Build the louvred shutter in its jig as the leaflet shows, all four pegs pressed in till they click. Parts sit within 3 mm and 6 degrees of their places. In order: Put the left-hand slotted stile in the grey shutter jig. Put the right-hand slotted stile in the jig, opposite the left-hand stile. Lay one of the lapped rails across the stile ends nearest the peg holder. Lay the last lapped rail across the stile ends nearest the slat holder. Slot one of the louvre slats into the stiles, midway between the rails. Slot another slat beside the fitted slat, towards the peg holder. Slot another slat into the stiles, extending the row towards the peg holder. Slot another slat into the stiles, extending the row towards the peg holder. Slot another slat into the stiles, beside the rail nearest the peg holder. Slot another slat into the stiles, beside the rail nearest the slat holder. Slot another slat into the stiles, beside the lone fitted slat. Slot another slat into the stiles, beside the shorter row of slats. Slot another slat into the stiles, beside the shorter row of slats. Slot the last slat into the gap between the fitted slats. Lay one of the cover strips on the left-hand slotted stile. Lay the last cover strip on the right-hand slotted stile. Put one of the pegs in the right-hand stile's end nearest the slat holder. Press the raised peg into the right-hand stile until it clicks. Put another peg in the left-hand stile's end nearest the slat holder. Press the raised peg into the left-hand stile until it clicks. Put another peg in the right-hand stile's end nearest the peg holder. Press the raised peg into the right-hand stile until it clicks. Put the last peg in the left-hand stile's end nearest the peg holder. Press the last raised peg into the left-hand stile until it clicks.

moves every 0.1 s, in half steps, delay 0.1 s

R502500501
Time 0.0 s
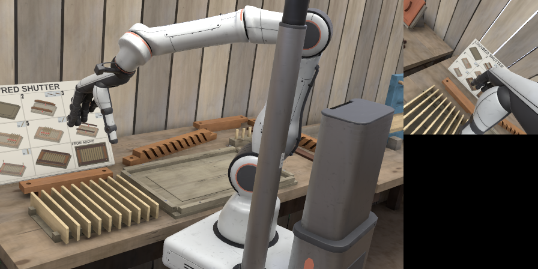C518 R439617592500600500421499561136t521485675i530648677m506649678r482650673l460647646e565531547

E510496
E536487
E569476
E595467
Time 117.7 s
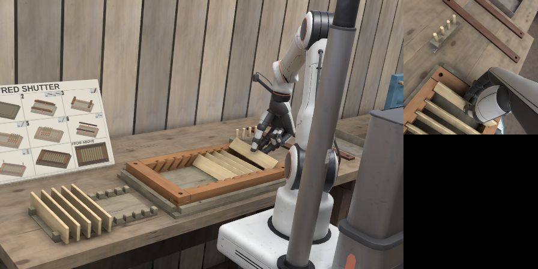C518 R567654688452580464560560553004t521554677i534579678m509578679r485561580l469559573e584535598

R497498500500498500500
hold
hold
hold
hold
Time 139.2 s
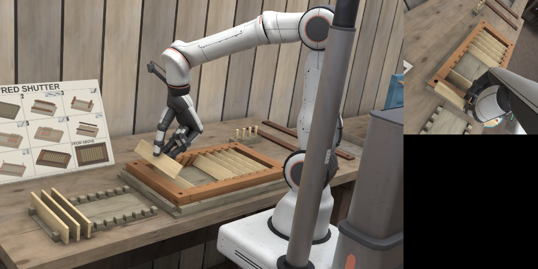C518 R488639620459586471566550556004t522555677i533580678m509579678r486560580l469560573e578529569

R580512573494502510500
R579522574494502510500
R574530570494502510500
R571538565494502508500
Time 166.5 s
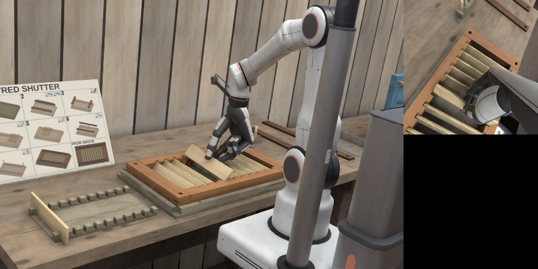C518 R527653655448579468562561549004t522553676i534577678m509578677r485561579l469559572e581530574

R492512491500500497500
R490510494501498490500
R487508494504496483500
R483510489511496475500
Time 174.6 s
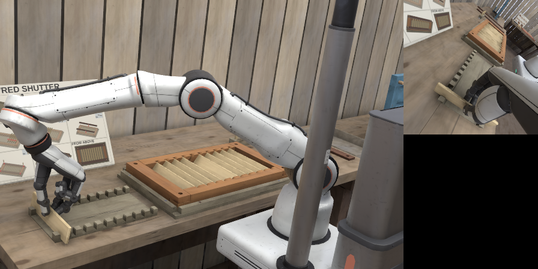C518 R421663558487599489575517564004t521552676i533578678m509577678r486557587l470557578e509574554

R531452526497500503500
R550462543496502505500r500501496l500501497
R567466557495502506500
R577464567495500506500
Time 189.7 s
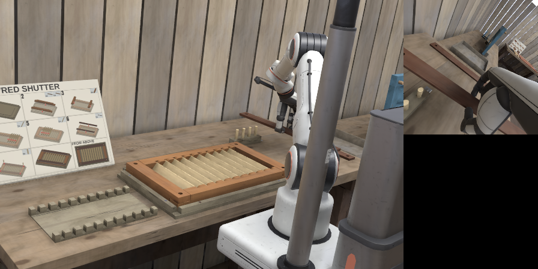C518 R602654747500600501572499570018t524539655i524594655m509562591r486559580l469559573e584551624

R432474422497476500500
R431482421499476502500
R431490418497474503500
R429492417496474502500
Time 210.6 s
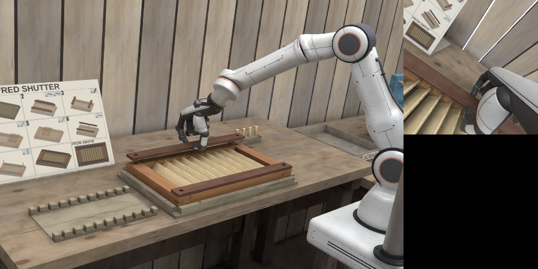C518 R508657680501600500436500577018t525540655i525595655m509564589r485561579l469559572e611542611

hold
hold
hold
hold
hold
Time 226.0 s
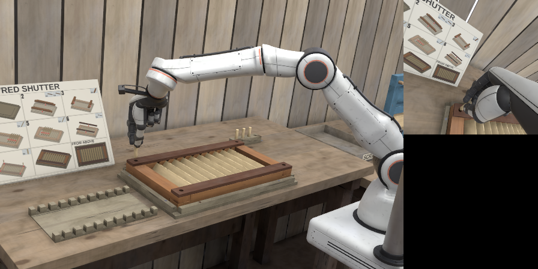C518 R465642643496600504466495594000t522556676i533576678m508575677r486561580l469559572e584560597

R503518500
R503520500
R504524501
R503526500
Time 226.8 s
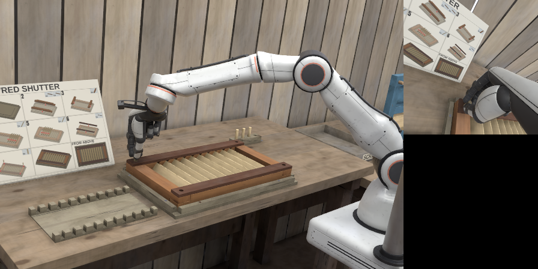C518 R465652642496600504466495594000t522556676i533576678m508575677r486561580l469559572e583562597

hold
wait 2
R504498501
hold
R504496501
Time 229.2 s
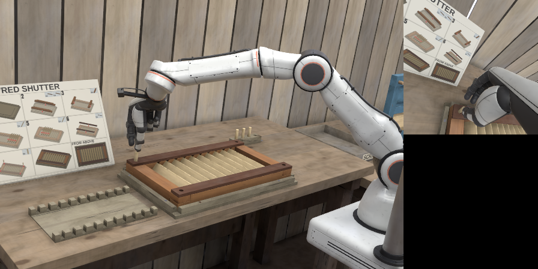C518 R464644646498600502466498594019t521547677i534586678m509587678r486557594l470556584e583562599

R499516507
R502520501500500500500
R504522498
R506524500
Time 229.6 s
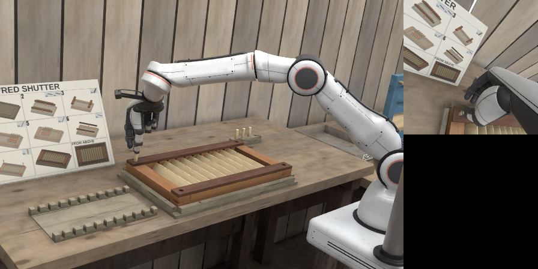C518 R463648648500600500466500594018t521547677i534586678m509587678r486557594l470556584e580565600

R507528498
R507528498
Rt500497501
hold
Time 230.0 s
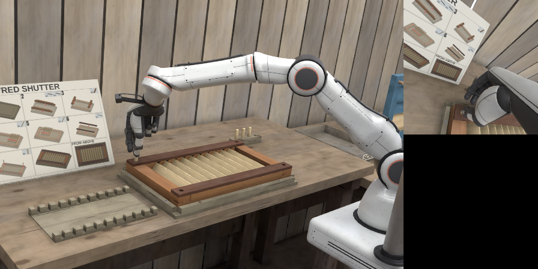C518 R463651648499600500466500594016t521549676i534586678m509587678r486557594l470556584e580566601

hold
R503492503t500496501
R508470509t500495501i500501500
R531462534
R559468560t500499500
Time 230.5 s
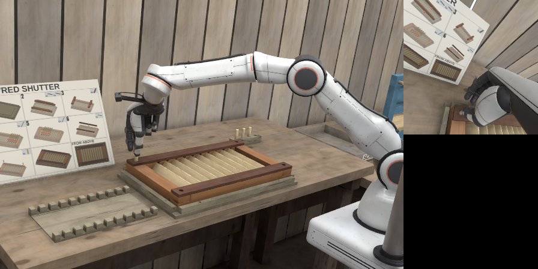C518 R464649649500600500466500594020t521545677i534586678m509587678r486557594l470556584e581565601

R573478575t500501500
R575484576
R575486576
R575486576
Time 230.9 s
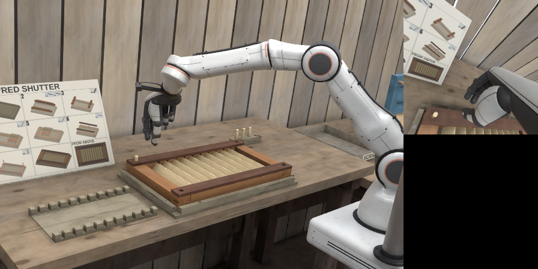C518 R478644664500600500466500594021t521545677i534587678m509587678r486557594l470556584e591555606

R575486579
R573488577
R575490576
R576490577
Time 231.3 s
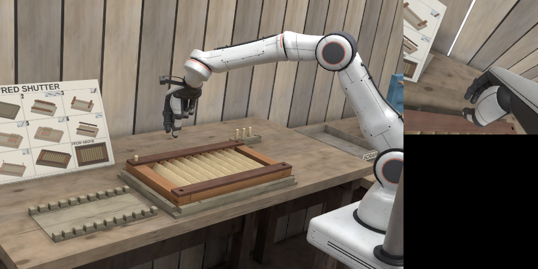C518 R494641681500600500466500594021t521545677i534587678m509587678r486557594l470556584e601548610

R576492577
R575494576
R575494579
R573496577
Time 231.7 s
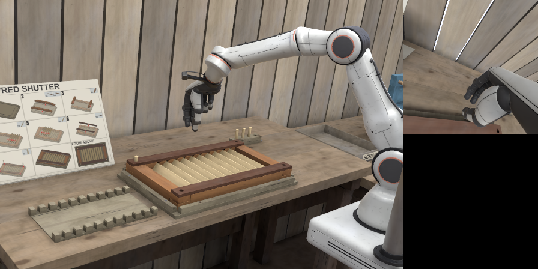C518 R510640698500600500466500594021t521545677i534587678m509587678r486557594l470556584e610544615

R573498575
R575498576
R573498577
R572498576
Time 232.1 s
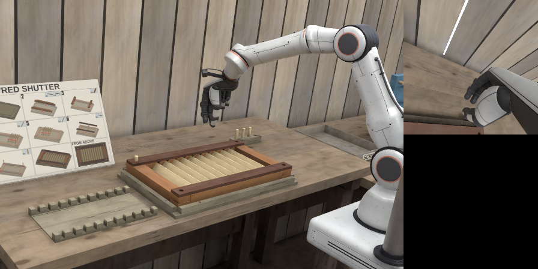C518 R526640716500600500466500594021t521545677i534587678m509587678r486557594l470556584e616543620

R575500576500500500500
R575502576
R575506576
R572510576
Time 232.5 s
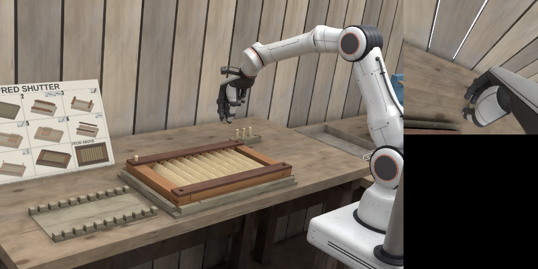C518 R542640733500600499466501594021t521545677i534587678m509587678r486557594l470556584e620544627

R572518573
R570522572
R569528571
R564530567
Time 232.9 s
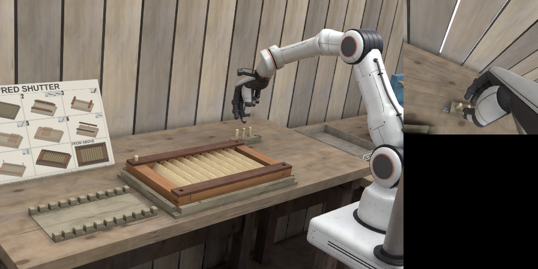C518 R558644750500600499466501594021t521545677i534587678m509587678r486557594l470556584e624548635

R550526552
R537520537
R517508517
R507502504
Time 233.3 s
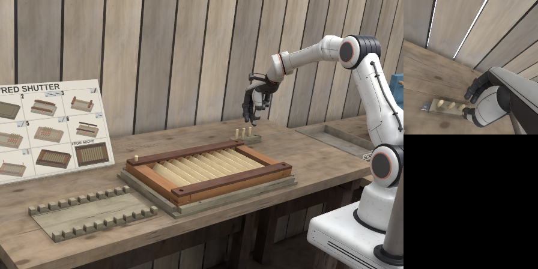C518 R569650762500600499466501594020t521545677i534587678m509587678r486557594l470556584e626553643

hold
R500498497
hold
hold
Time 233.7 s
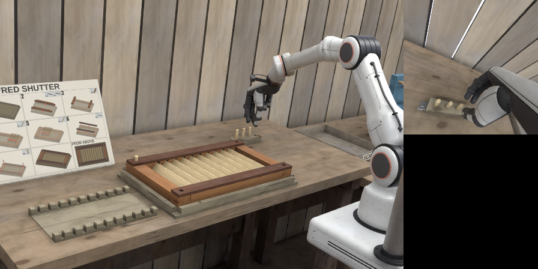C518 R570651763500600500466500594020t521545677i534587678m509587678r486557594l470556584e626553644

R500498497
R498498496
hold
hold
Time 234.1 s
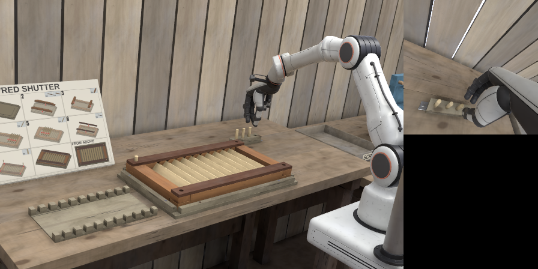C518 R570651763500600500466500594020t521545677i534587678m509587678r486557594l470556584e626553644

hold
R494512492
R488526490
R491534492
R498530496
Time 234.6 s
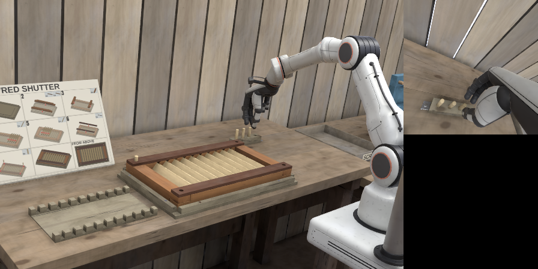C518 R568654762500600500466500594020t521545677i534587678m509587678r486557594l470556584e625554644

R501516498
R501504498
R501498498
Rt500504500i500498501m500497500
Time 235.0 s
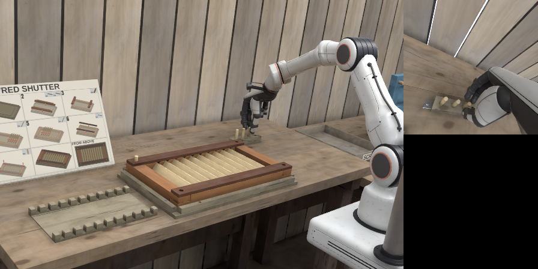C518 R568658761500600500466500594020t521545677i534587678m509587678r486557594l470556584e625555645

Rt500506500i500496501m500495500
Rt500506500i500495500m500495500
Rt500506500i500493500m500495500
Rt500506500i500493500m500495500
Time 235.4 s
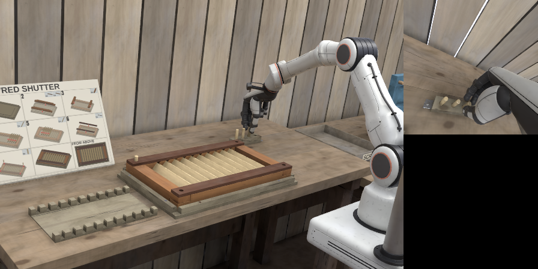C518 R568658761500600500466500594010t521551677i534583678m509582678r486557594l470556584e625555645

Rt500506500i500494500m500495500
Rt500503499i500494499m500495499
Rt500504498i499497499m500499499
R501494498t501509497i499496498m500497498r500500497l500500498
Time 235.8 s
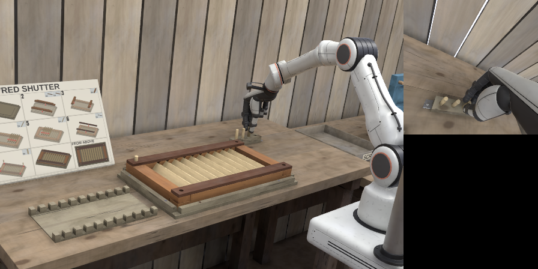C518 R568658761500600500466500594001t521554677i534576679m509577678r486557594l470556584e625555645

R501476498t502514495i498495497m500496497r500500496l501500496
R501458496i498494498r500500496
R501454477i498493498m500495498r500500496l501501496
R496458455r500500496l501501496
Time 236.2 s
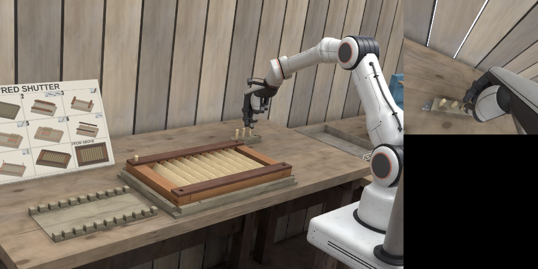C518 R568653761500600500466500594000t522557676i534577678m509578677r486557589l470556580e625553643

R488460427r500501496
R482460409r500501496l500501497
R476460404r499501496l500500497
R469462403r499501496l500501497
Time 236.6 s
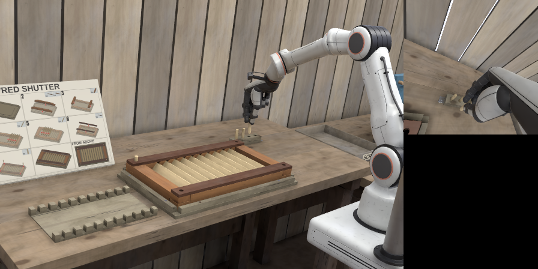C518 R565644744499600501466499594000t522557676i534576678m509577678r487558584l470558576e628544631

R464464399
R463468398r500502498l500501498
R462476400
R459484400
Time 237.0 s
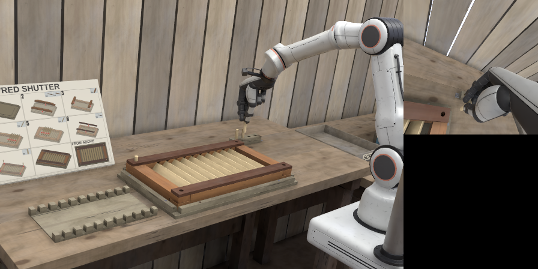C518 R557637723499600501466499594000t522557676i534576678m509577678r486559581l469559573e631536616

R457490399r499502498l500501499
R459492400
R458494397
R460496398
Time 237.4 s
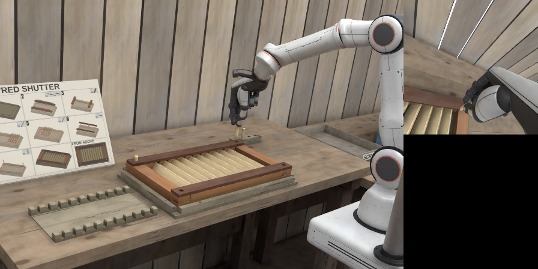C518 R547635701500600501466499594000t522557676i534576678m509577678r485561579l469560572e633533605

R458498397
R459500400
R459500400
R458500397498498499500
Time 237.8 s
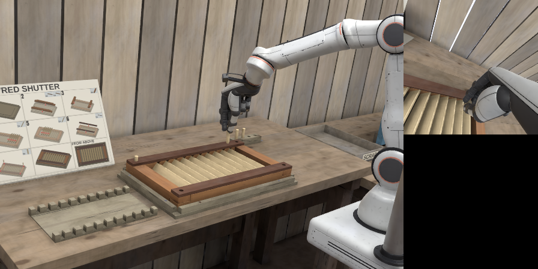C518 R538634679500600501466499594000t522557676i534576678m509577678r485561579l469560572e635531598

R459500400
R457500399
R459502400497500500500
R458504397
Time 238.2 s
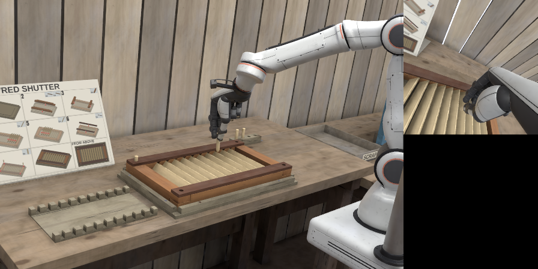C518 R529634656500600501466499594000t522557676i534576678m509577678r485561579l469560572e635531594

R460504401
R459504400
R460506401
R460510398
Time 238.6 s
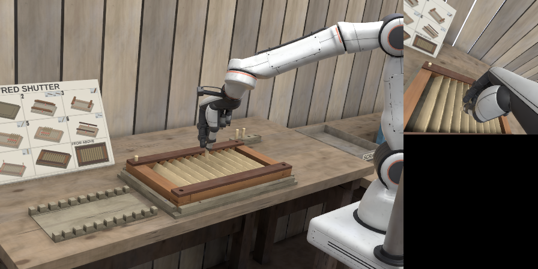C518 R519635634500600501466499594000t522557676i534576678m509577678r485561579l469560572e631531591

R459510400
R460510401
R460510401
R462510408
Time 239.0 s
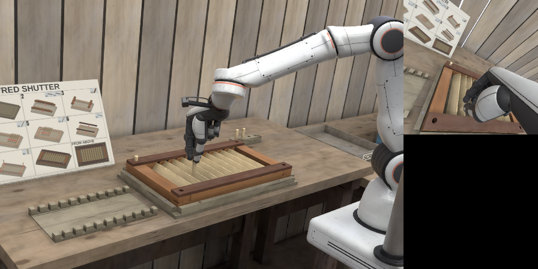C518 R510638612500600501466499594000t522557676i534576678m509577678r485561579l469560572e623533587

R470508427
R478504448
R491500474
hold
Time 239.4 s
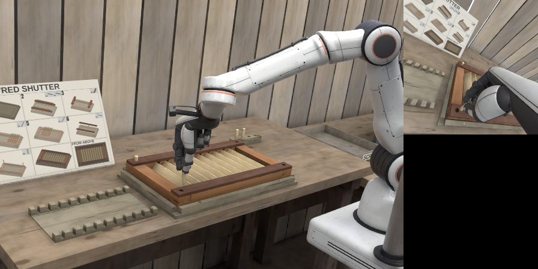C518 R504640597500600501466499594000t522557676i534576678m509577678r485561579l469560572e616537582

hold
hold
hold
hold
R503498503
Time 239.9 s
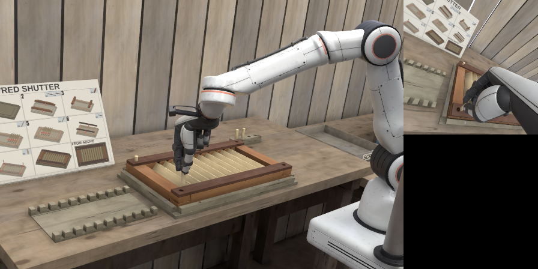C518 R504640597500600500466500594000t522557676i534576678m509577678r485561579l469560572e615537582

hold
R503498503
hold
hold
hold
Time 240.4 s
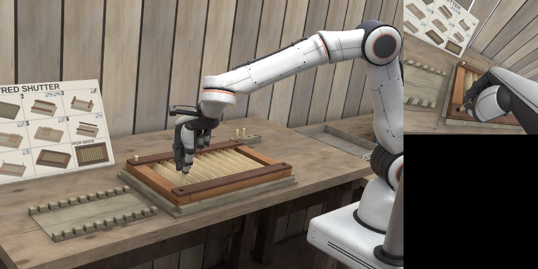C518 R504640597500600500465500594000t522557676i534576678m509577678r485561579l469560572e616536582

R501502498503500503500
R503506497506500505500
R504506495506500505500
R504506495505500507500
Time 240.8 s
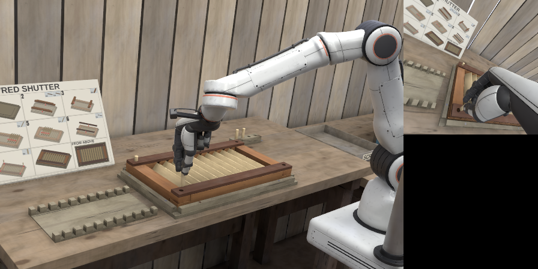C518 R504641597498600503465497594000t522557676i534576678m509577678r485561579l469560572e616536582

R504506495505500507500
R504506498506500505500
R503510497505500504500
R503516497503500503500
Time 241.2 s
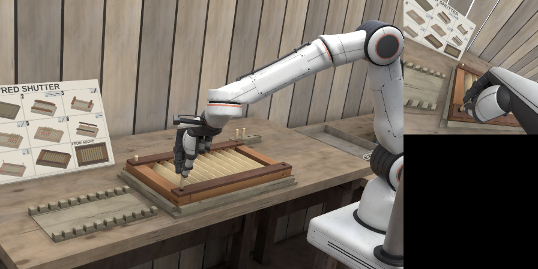C518 R504642596493600507466491594000t522557676i534576678m509577678r485561579l469560572e616536581

R503520500
R502520501
R502522501
R502524501
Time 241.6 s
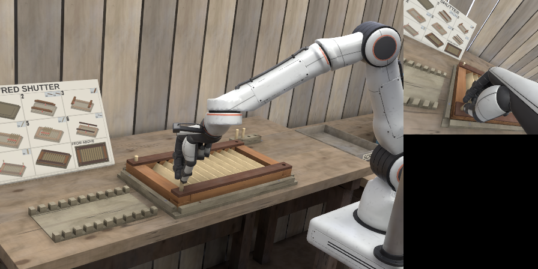C518 R504647596493599508466490593000t522557676i534576678m509577678r485561579l469560572e615537580

R502526501
R503526500
R503514500
hold
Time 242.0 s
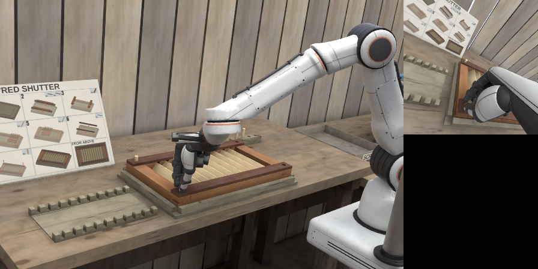C518 R504653596493599508466490594000t522557676i534576678m509577678r485561579l469560572e612538580

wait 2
Rt500506498i499497498m500498498r500499502l501499502
Rt500497500i500505500m500504500r500497509l502497508
Rt499491501i500509500m500508501r500499509l501498508
Rt499489501i500509500m500508501r500498511l501498509
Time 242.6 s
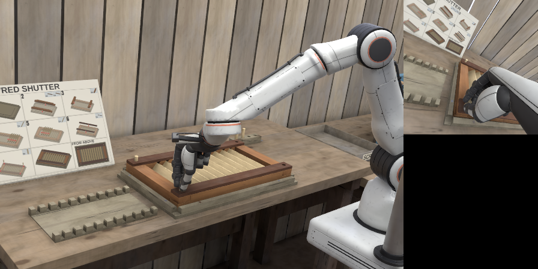C518 R504653596493599508466490593000t522556676i534578678m509578677r486559582l469558575e612539580

Rm500506501l500499506
Rt500497500i500502500m500502500l500499504
hold
R500494500
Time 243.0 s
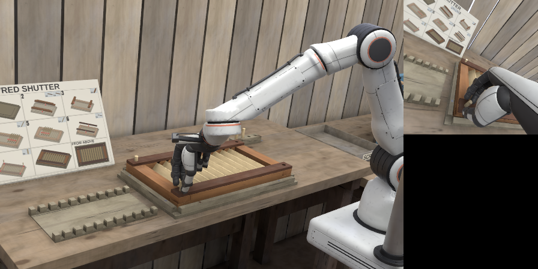C518 R504653596493599508466490593019t521546677i534587678m509587678r486557593l469556584e612539580

R502476501
R502458501
R498460512497500497500
R492478522492500494500
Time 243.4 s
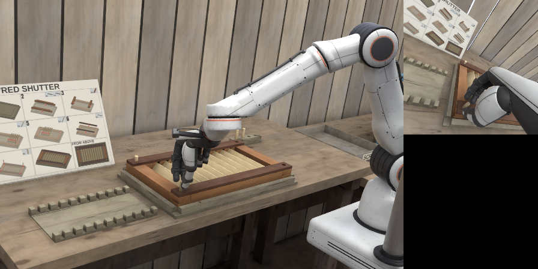C518 R504648596493599508466490593019t521546677i534586678m509586678r486557593l469556585e614538580

R488494527489500491500
R489502525489500491500
R496512517494500495500
R501520508
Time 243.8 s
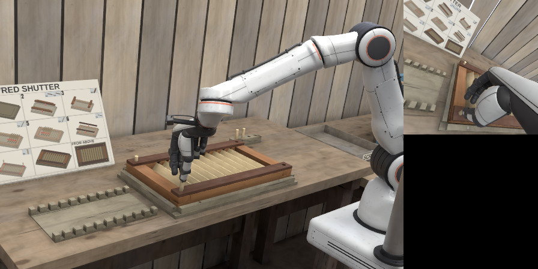C518 R502646601499600501466499594019t521546677i534586678m509586678r486557593l469556585e612538583

R504524501
R506528500
R507534498
R507538501
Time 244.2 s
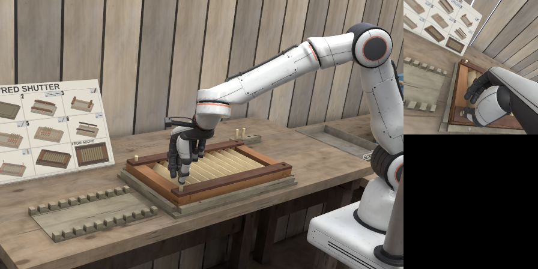C518 R502649601499600500465500594018t521548676i534586678m509586678r486557593l469556585e610539583

R509532502
hold
Rt501496502
hold
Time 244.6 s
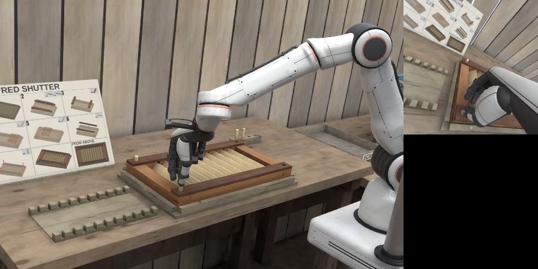C518 R501650601499600498465501594015t521550675i534586678m509586678r486557593l469556585e610539583

R507526504t500495502
R506506505t500494502
R507484514t500492502i500501500m500501500
R520474545
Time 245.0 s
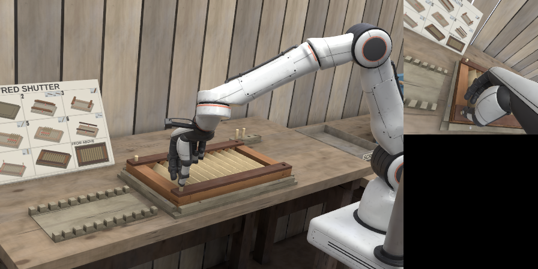C518 R502650601500600499465501594019t522546677i534586678m509586678r486557593l469556585e610539583

R532472577t500499500
R538480595t500502499
R540488596t500503499
R543492599
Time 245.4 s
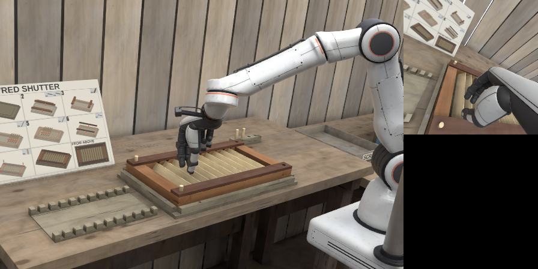C518 R508645618500600500465500594022t522544677i534587678m509587678r486557593l469556585e617536587

R541492597
R540494596
R541496597
R542498596
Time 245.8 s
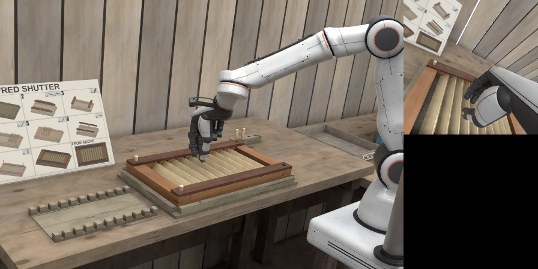C518 R517644640500600500465500594021t522545677i534587678m509587678r486557593l469556585e624533593

R541498597
R540498596
R541498597
R541496597
